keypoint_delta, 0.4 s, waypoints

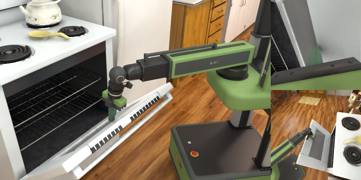R -106 818 1073, -14 98 10, 79 17 -59, 0. Camera 1451, 1 52 85, 100 -1 0

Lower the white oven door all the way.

R514500490492497504498500499
